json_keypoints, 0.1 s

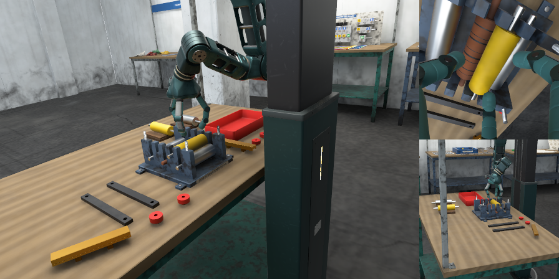R 177 145 132, 1 -1 -100, -100 8 -1, 64, tips 0 -41 153, 35 20 153, -35 20 153. Base. Camera -448 728 411, 64 -68 -36, -75 -65 -9
{"arm": {"points": [175.8, 145.6, 251.6, 218.5, 141.5, 131.8, 134.5, 147.8, 131.3], "thumb": [0.0, -40.6, 152.6], "index": [34.9, 20.2, 152.7], "middle": [-34.8, 20.1, 152.5]}, "base": [0.0, 0.0, 0.000]}

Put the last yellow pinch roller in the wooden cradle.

{"arm": {"points": [159.6, 152.6, 233.5, 201.5, 153.1, 113.4, 116.9, 152.1, 113.7], "index": [34.8, 20.2, 152.8], "middle": [-34.6, 20.1, 152.6]}}
